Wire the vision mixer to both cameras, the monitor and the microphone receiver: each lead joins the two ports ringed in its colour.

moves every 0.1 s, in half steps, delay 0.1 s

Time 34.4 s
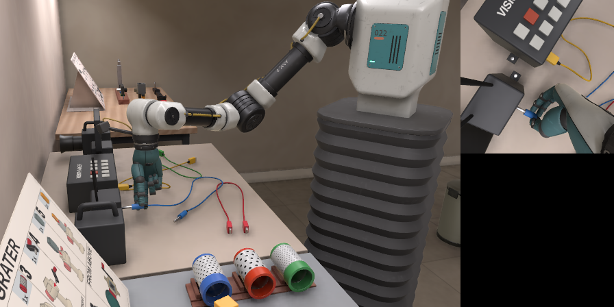C519 R446614484513571431486571569007t514536624i523558625m506557625r490543556l478542551e512567545

R493496498
R493496498
hold
hold
hold
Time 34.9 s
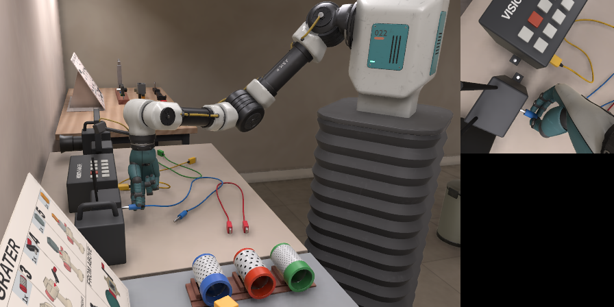C519 R445614483513571431486571569007t514536624i523558625m506557625r490543556l478542551e511566543

R496496499t505521492i498489496m500492496r500500501
R491494497t506529487i498485494m500487494
R486494496t507530486i498484493m500487493
R484494494m499487493
R484494494i496484493r500500499
R481492493
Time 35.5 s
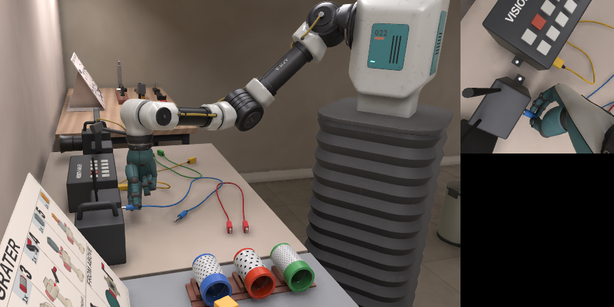C519 R443614483514571431487571570005t514537624i525557625m507557624r490543556l478542551e510565541

R477492492
R477494492499502502500
R479492492
R481492493
Rt505530486i499485494
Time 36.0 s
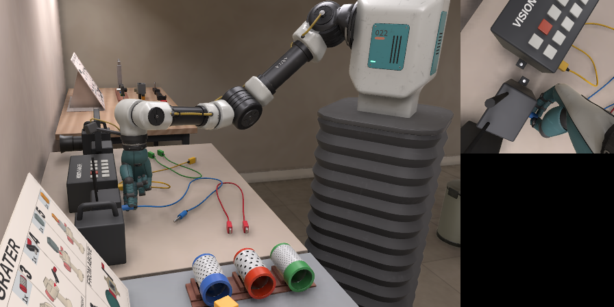C519 R440614482514571431487571569005t513537624i522558625m506557624r490543556l478542551e509563537

hold
hold
R491492497t506527488i497487495m500488494
R498494499t505525489i497488495m500489495
R502496501t505523490m499490495
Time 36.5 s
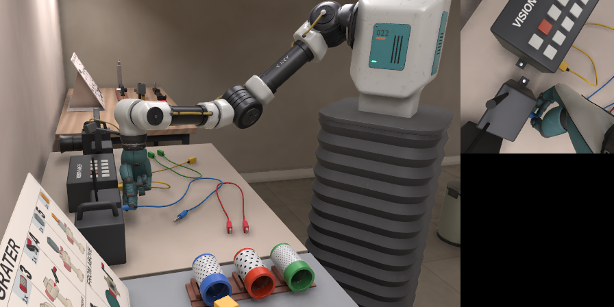C519 R440614482514571431487571569005t513537624i524558625m506557624r490543556l478542551e508563537

R507496502t504522491i498489496m499490496
R507496502m499491496
Rt503521492i499490496
hold
Rt503521492i498489496
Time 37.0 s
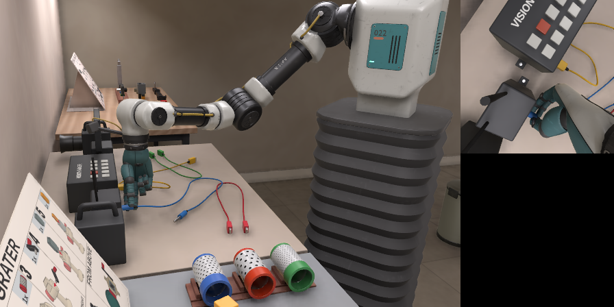C519 R441614482513570430486571569006t514537624i524558625m506557625r490543556l478542551e509564540

hold
Rt503518494i498492497m500493497r500500501
R504498501t502505498i500501499m500502499r500499504l501498502
R502496501t501490500i500510500m500512500r500498508l501497505
R502496499t500484500i501514500m500512500r500499506l501498507
R500494500t500484500i500512500m500513501l500499506
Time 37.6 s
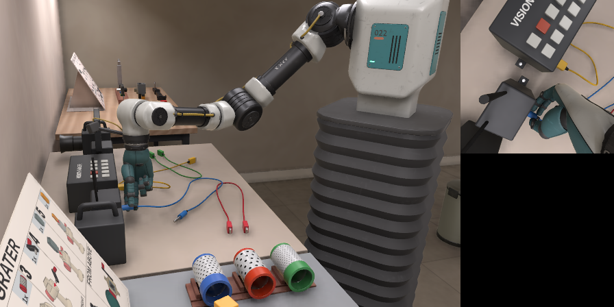C519 R441614482513570430486571569017t515532624i524564625m506564624r490541562l479539555e510564540

Rt500491500i500506500r500500502l500500503
R503490503t500498500m500503500r500500502l500500502
R507486508
R511478517r500499501
R516470526r500499501
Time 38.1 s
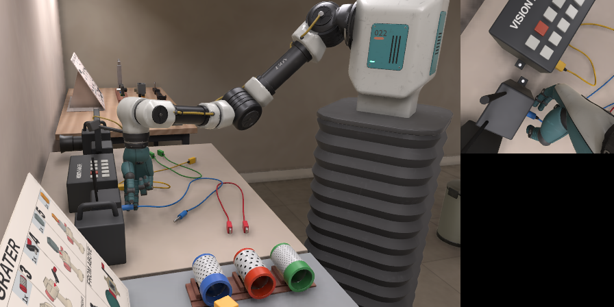C519 R441612483513570430487571569037t515521624i524573625m506573625r490541565l479539560e509564541

R524460530
R534452530
R537452525
R532462516
R521474508
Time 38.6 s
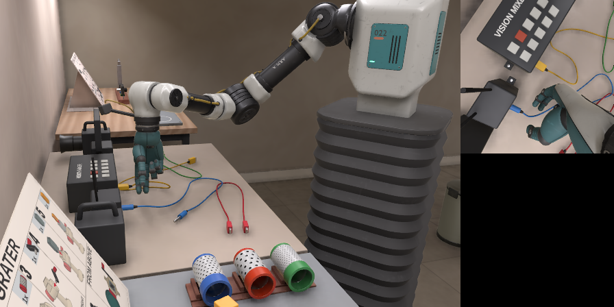C519 R447603490512571430486571569037t515521624i524573625m506573625r490540566l479539560e509564555

hold
R504494501
hold
hold
B499500504
B498502516
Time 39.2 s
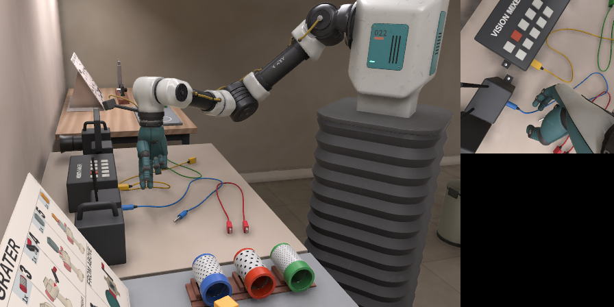C519 R449601490513570430486571569037t515521624i524573625m506573625r490540566l479539560e508563559

B496504533
B494506549
B492507561
B491508567
B491507568
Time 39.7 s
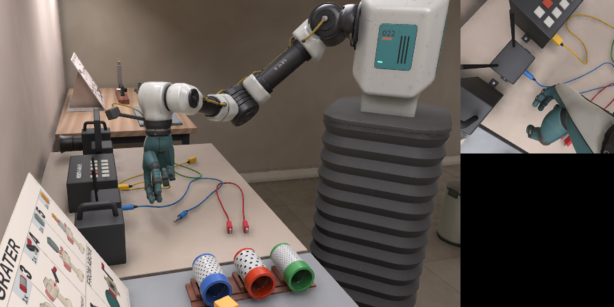C519 R460601467524570433476571566037t515521624i524573625m506573625r490540566l479539560e508563546

B492507563
B493506554
B495504539
B497502522
hold
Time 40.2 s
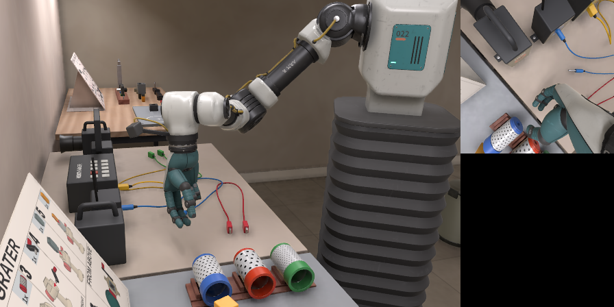C519 R479601441536571439463571560037t515521624i524573625m506573625r490540566l479539560e511563526

hold
hold
hold
hold
R509496510500494506500
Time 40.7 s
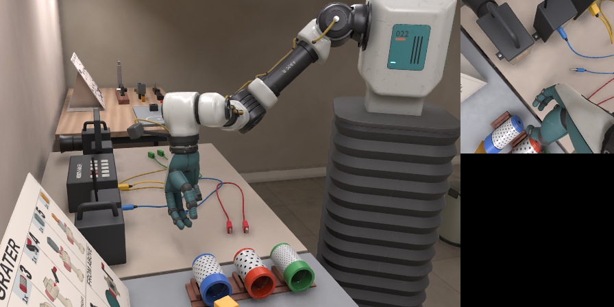C519 R479601441536570439463571560037t515521624i524573625m506573625r490540566l479539560e511563526

R515496523499486517500
R523498543498476530500
R532500557499468540500
R538502566499462544500
R541502567499460546500
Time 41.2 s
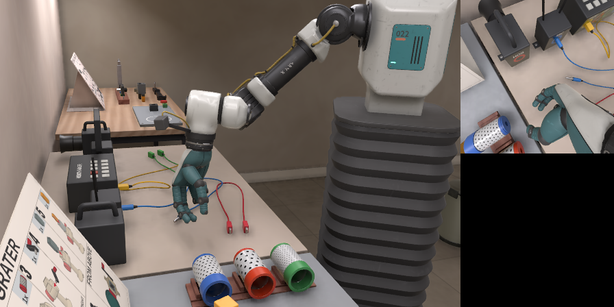C519 R483602450530577444439561551037t515521624i524573625m506573625r490540566l479539560e511563537

R543506566499458546500
R542508565499460546500
R542512563497460547500
R540514563497460545500
R540518563499460544500
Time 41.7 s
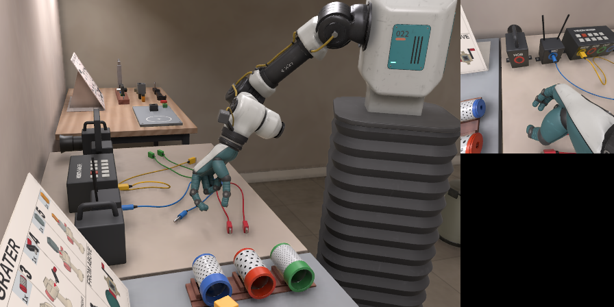C519 R492604467516586451407530523037t515521624i524573625m506573625r490540566l479539560e514560563

R539520561498462542500
R534526552499468538500
R530530545500472534500
R522528531499480525500
R514520519498488515500
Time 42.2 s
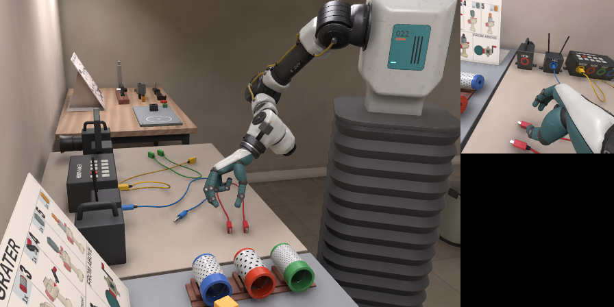C519 R500611481501588453400498494037t515521624i524573625m506573625r490540566l479539560e529560583

R506510507500494506500
hold
hold
hold
hold
R501498498
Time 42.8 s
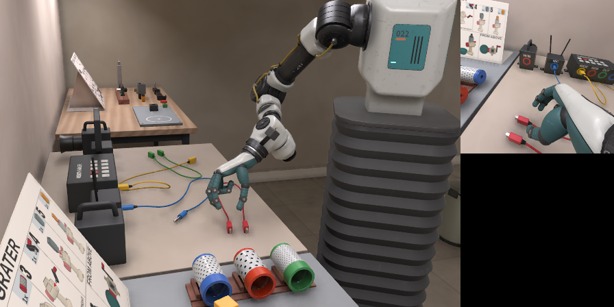C519 R501613483499588453401493490037t515521624i524573625m506573625r490540566l479539560e534560587

R501500496
hold
hold
hold
R503510491t500505500i500495500m500496500
R504524484
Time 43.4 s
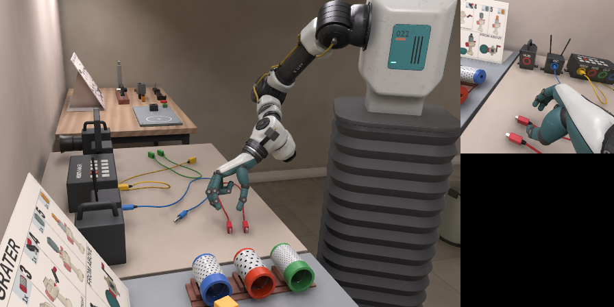C519 R501613483499588453401493490037t515521624i524573625m506572625r490540566l479539560e534560587

R502536479i500495500m500496500
R501542477501500502500t500504500i500495500m500496500
R502536479t500504500i500495500m500496500
R504522484t500504500i500495500m500496500
R504508493t500504500i500495500m500496500
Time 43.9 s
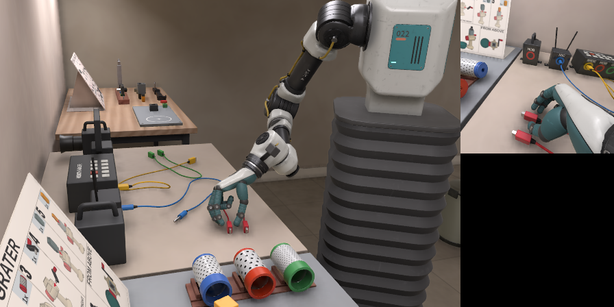C519 R501622478498588453401493490022t515528624i524564625m506565625r490540566l479539560e544570581

R501502498t500504500i500495500m500496500
Rt500504500i500495500m500496500
Rt500504500i500495500m500496500
Rt500504500i500495500m500496500
Rt500499500i500499500m500496500
